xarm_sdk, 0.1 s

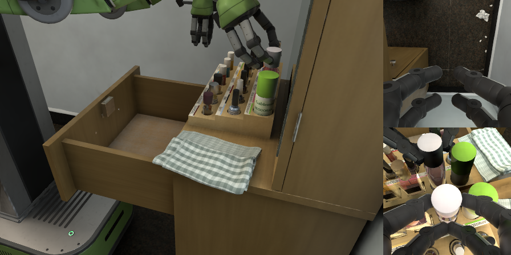R 690 0 323, 62 -16 -77, -26 -97 0, 25, tips 19 -20 147, 18 21 146, -18 6 145, -18 -5 145. L 451 372 211, 0 0 -100, -1 100 0, 12, tips 18 14 147, 18 -14 146, -18 -14 146, -18 14 147. Base. Camera 725 -613 564, -24 78 -57, 95 30 1
right.set_servo_cartesian([690.4, 0.3, 323.0, -179.7, -40.1, -15.2])
right.set_gripper_position(168)
right.move_thumb(18.7, -20.4, 146.5)
right.move_index(18.4, 20.5, 146.5)
right.move_middle(-18.4, 5.6, 145.4)
right.move_ring(-18.4, -5.1, 145.2)
left.set_servo_cartesian([451.3, 371.9, 211.1, -179.9, 0.0, -179.7])
left.set_gripper_position(78)
left.move_thumb(18.4, 14.0, 146.8)
left.move_index(18.4, -13.5, 146.3)
left.move_middle(-18.4, -13.9, 146.4)
left.move_ring(-18.4, 13.6, 146.8)
base.move(0.0, 0.0, 0.0)

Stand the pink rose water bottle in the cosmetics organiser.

right.set_servo_cartesian([690.1, 0.3, 323.5, -179.7, -40.1, -15.1])
right.set_gripper_position(174)
right.move_thumb(18.7, -21.2, 146.3)
right.move_index(18.4, 21.5, 146.4)
right.move_middle(-18.4, 6.3, 145.2)
right.move_ring(-18.4, -5.9, 145.0)
left.set_servo_cartesian([451.4, 371.8, 211.1, -179.9, 0.0, -179.7])
left.set_gripper_position(76)
left.move_thumb(18.4, 14.1, 146.8)
left.move_index(18.4, -13.8, 146.4)
left.move_middle(-18.4, -14.4, 146.8)
left.move_ring(-18.4, 13.9, 147.1)
base.move(-0.1, 0.1, 0.0)
